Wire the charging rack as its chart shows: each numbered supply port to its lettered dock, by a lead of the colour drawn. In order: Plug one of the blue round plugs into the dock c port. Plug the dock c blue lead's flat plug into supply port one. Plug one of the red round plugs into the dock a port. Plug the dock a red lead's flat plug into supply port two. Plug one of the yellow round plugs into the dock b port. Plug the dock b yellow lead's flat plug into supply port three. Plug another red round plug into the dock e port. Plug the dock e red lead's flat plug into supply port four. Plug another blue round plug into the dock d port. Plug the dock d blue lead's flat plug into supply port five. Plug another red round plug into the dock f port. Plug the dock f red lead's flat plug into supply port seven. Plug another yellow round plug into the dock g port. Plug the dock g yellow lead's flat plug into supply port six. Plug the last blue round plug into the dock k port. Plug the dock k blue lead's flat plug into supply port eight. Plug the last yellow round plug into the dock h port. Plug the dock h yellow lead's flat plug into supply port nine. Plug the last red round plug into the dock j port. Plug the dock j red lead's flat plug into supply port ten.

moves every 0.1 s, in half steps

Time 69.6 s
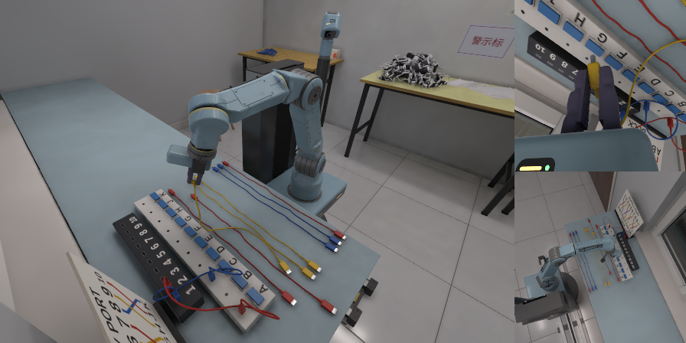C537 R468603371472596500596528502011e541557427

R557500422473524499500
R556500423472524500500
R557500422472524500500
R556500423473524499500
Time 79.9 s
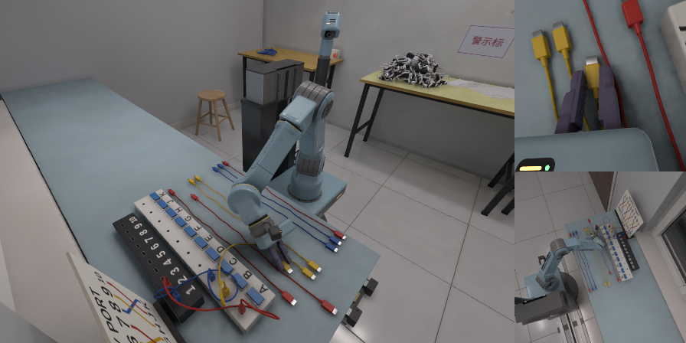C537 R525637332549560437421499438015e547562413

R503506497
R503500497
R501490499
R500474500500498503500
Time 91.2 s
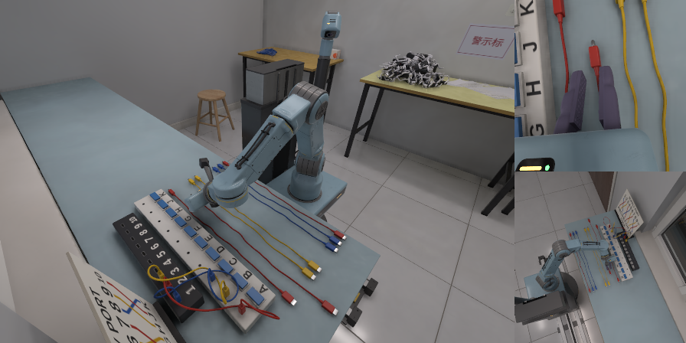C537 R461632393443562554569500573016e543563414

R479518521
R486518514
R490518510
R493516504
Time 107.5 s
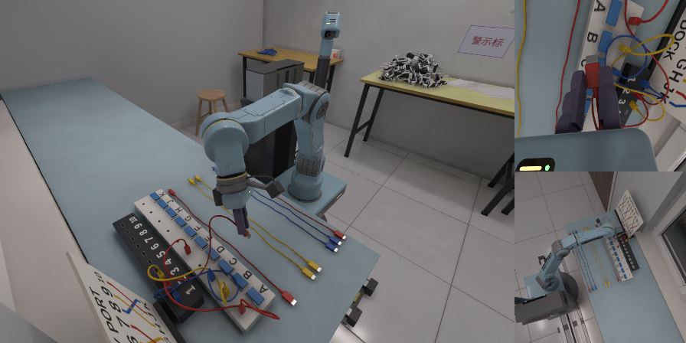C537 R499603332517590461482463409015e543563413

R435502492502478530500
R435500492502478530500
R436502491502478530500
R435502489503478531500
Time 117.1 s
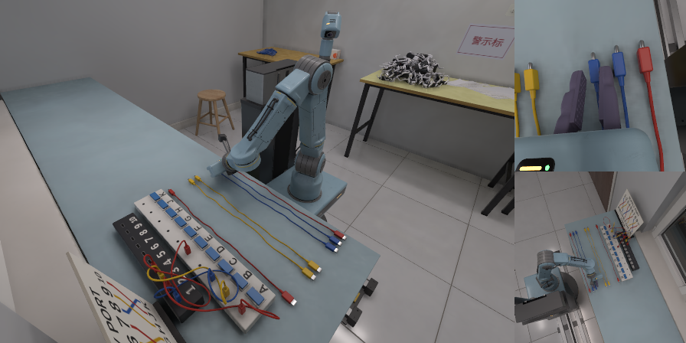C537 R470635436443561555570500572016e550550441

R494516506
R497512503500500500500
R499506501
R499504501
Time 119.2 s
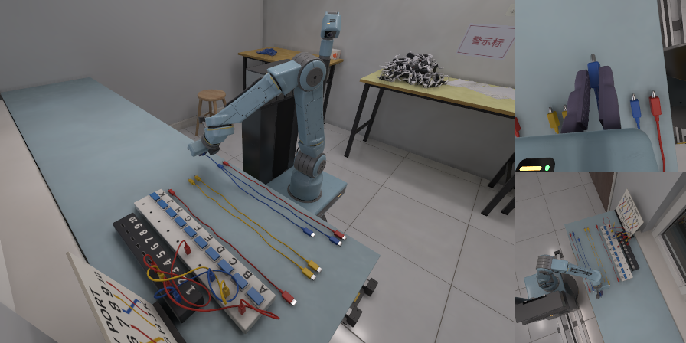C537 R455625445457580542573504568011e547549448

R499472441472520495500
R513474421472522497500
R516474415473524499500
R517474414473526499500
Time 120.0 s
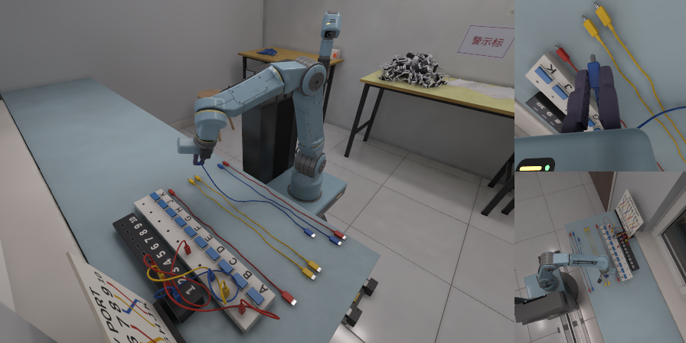C537 R461613409470594517592524530011e546551441

R515474416470526499500
R515474414472526500500
R515474414472524500500
R516474415472524500500
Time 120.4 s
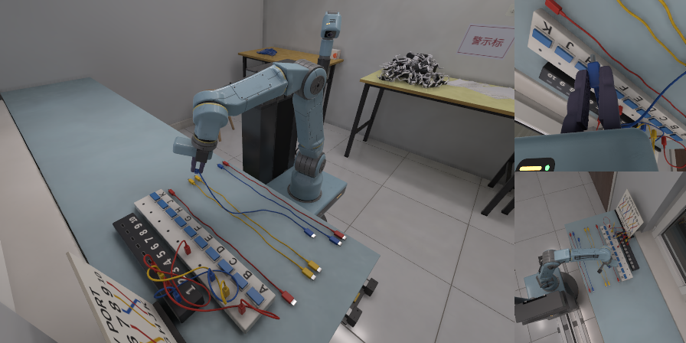C537 R464607390472596502596528505011e545552437

R516476415472526500500
R523480413470526499500
R529486416470524499500
R534494416472526500500
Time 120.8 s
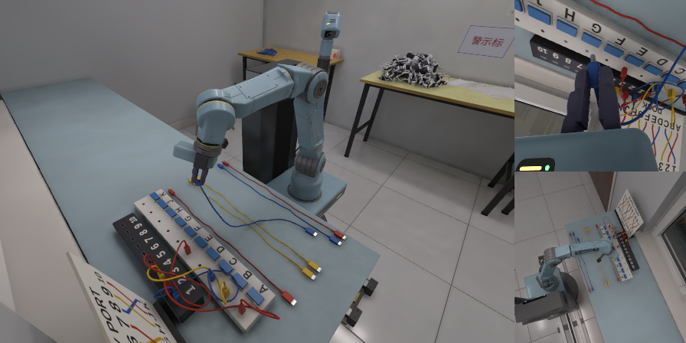C537 R470603371471595486595526480011e545554432

R539498418472526500500
R540498419472526500500
R540498419472526500500
R539500418470524499500
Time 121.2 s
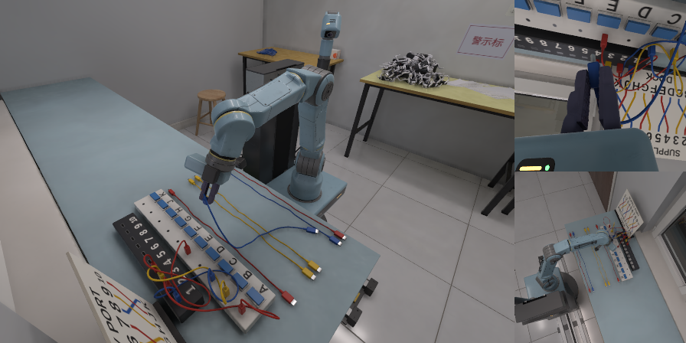C537 R479603353467590473588519457011e549554428

R536504420470524499500e511504483
R522516429472526500500
R502532441472526500500
R487546451472524500500
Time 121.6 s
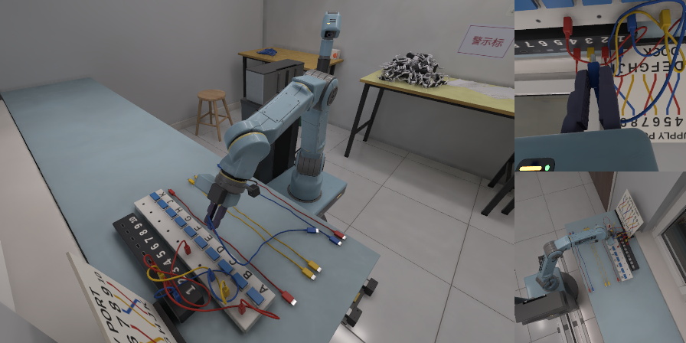C537 R482608338461583461578507438011e551556423

R474554464476520499500
R470558468483516500500
R470556473492510500500
R479544479
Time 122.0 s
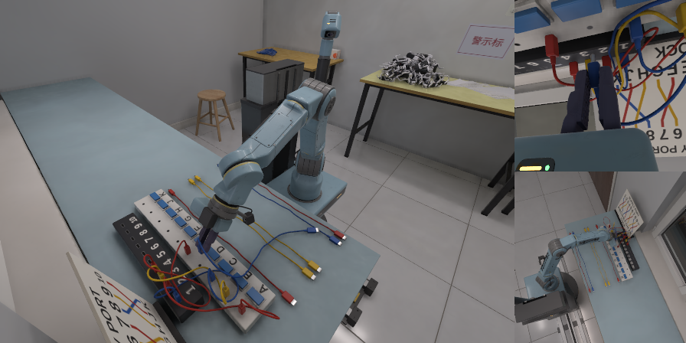C537 R476620331457579456571500430011e549560415

R483530486497500500500
R491516492
R496508499
hold
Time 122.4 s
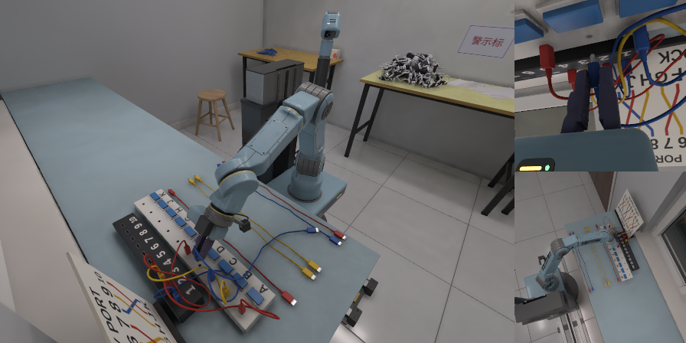C537 R474623330457579455572499430011e546562413

hold
hold
R501508501500500503500
R503518503
R503520503
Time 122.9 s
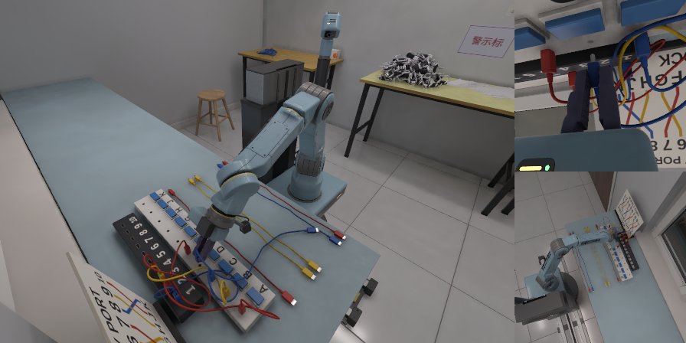C537 R475625330456578455572500430011e547562413

R500520503
R500520500
R500520500
R501522501
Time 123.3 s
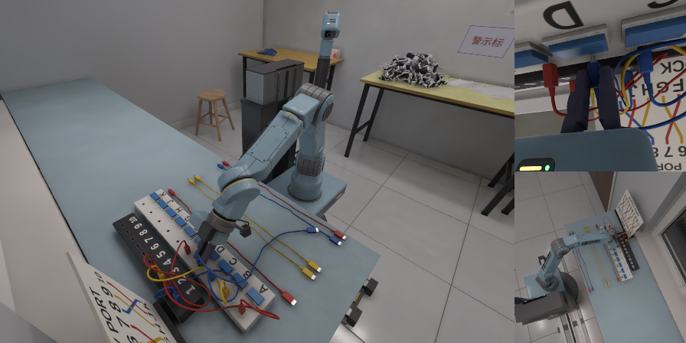C537 R474629330456577455572501430011e547563412

R501524501
R501522501
hold
hold
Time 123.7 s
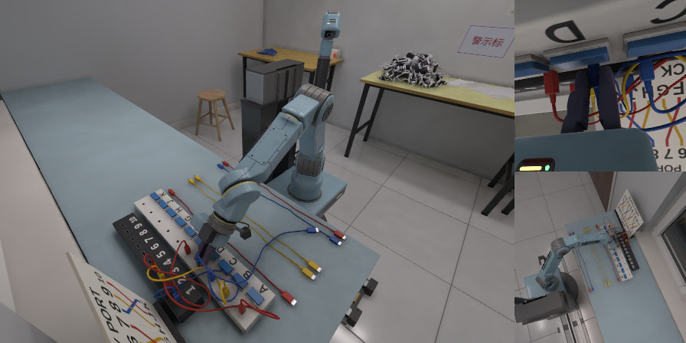C537 R474630330455577454572500430011e546563411

hold
R500504500
R500496500
R500494500
hold
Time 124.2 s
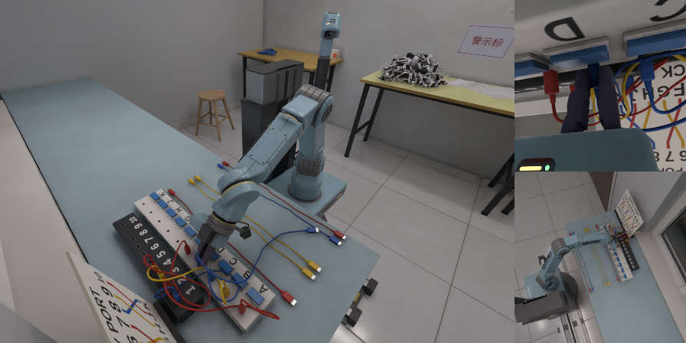C537 R474630330456578456572500430011e546563411

hold
R501494501499500501510
R501494501499500501508
hold
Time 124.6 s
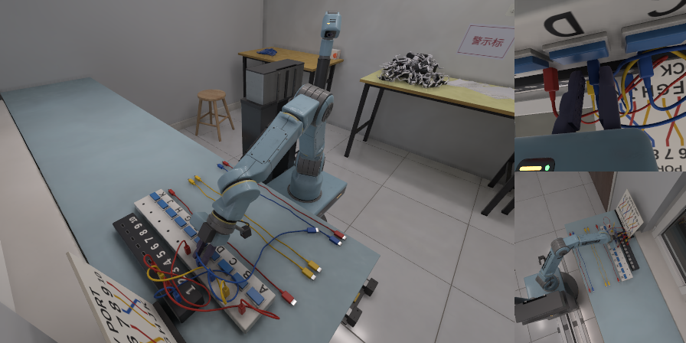C537 R475629330456578455572500430019e547563412

hold
hold
R499502499
R503500500
R507494504
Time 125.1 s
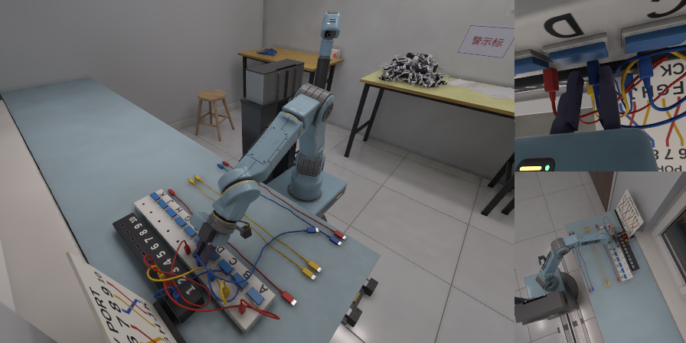C537 R475629330456578455572500430019e547563412

R513478513
R521460521
R530450529500500497500
R533446535504504493500
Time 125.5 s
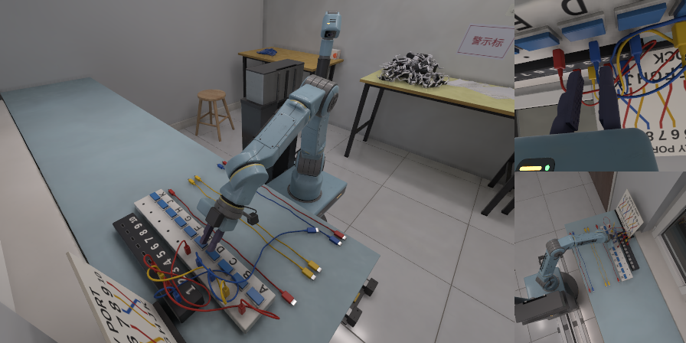C537 R480620336457579456571499430019e551559418

R530450532507506484500
R529460525510510476500
R523466525512512470500
R523468522514512469500
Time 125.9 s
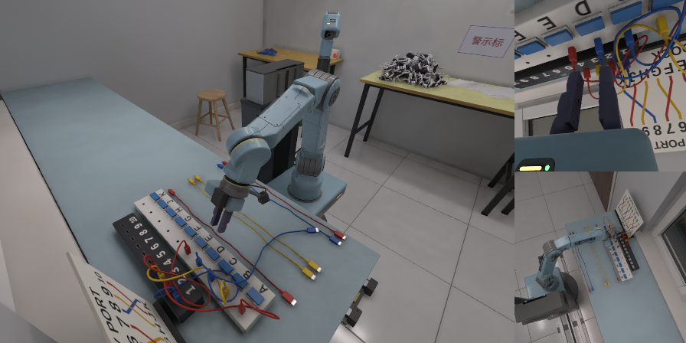C537 R486611342469588465565492424019e553556423

R526472522515514467500
R531480519515512467500
R538486518515512467500
R544494518514512469500
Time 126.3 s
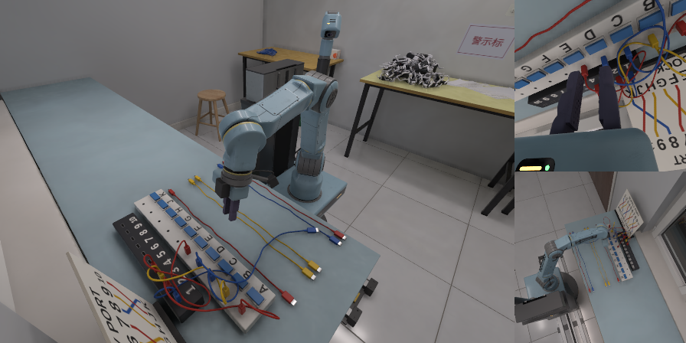C537 R494607346489597477555487417019e551557421

R548500516512514467500
R547504515512514467500
R547508515515512467500
R545514514515512467500
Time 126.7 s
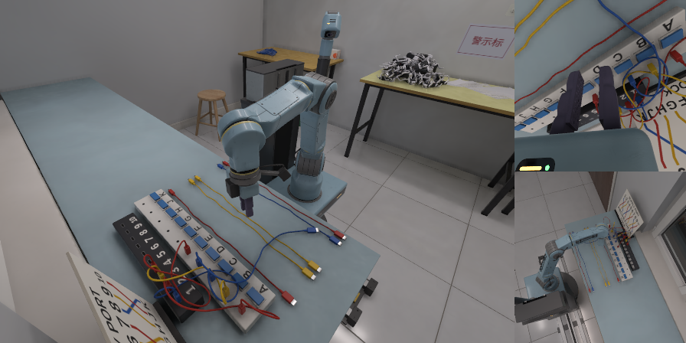C537 R504608350510599486542483411019e550558420

R544520512512512467500
R544524512512512467500
R543524514515512467500
R543524514515514467500
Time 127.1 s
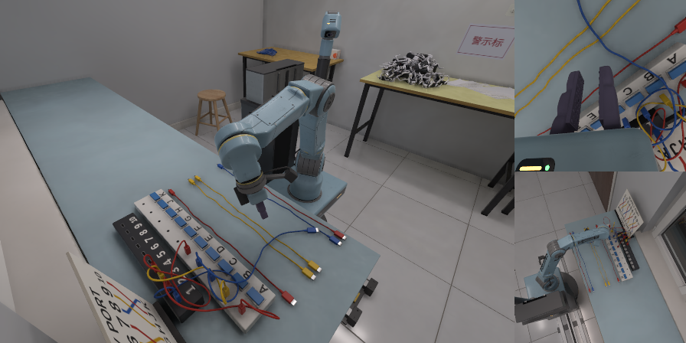C537 R514613352533594494529484406019e549559418

R543524514512514467500
R543522514512512467500
R543522514514512469500
R541522512514512469500
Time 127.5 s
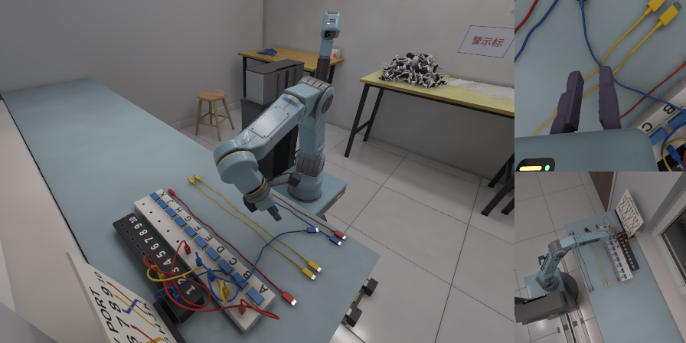C537 R523617355554584499516488402019e547560417

R541520512514512469500
R541520512512514467500
R541520512512514467500
R540522511514512469500
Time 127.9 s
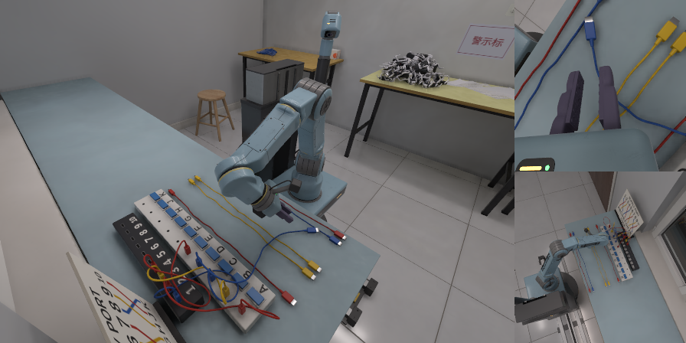C537 R532622358573568500504495400019e546560416

R538526509511510474500
R533534507507506484500
R524536504503502491500
R516532501
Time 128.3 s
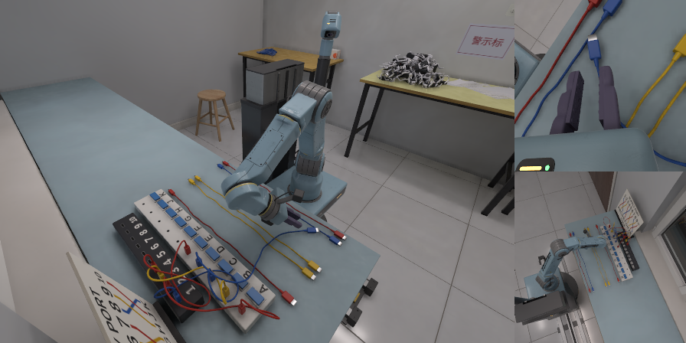C537 R539629359580560499500500400019e546562414

R508520500
hold
R500502500
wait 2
R514506500
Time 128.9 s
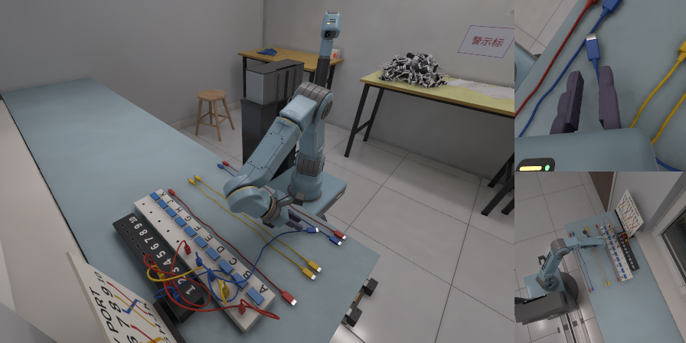C537 R539631359580560499500499400019e546562413

R528512500501498499500
R537514500503496500500
R535518501
R527518501500498500500
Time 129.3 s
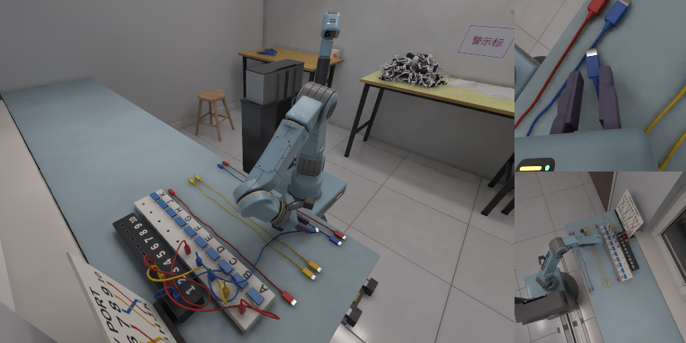C537 R547634359580560502502501400019e550562412

R514518500
R508516500
R507512501
R503506500
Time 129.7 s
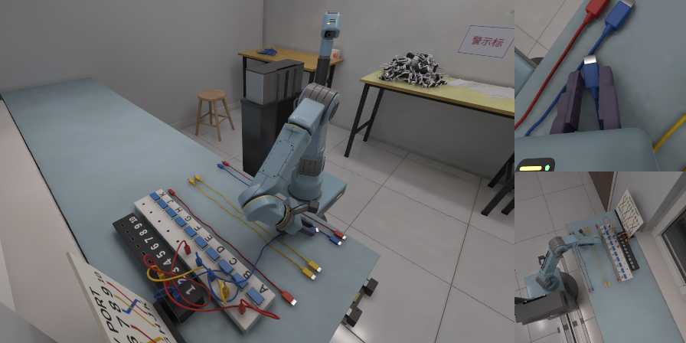C537 R549637359580560502502500400019e550562411

R503504500
hold
hold
R503504500500500500481
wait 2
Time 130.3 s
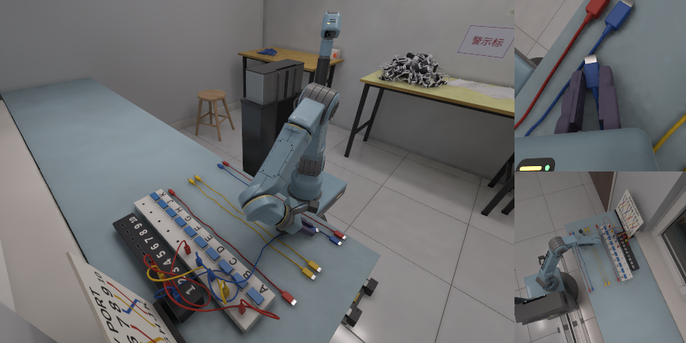C537 R549637359580560502502500400016e550562411

hold
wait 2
R503500500
R503494500
R499480499500498503500
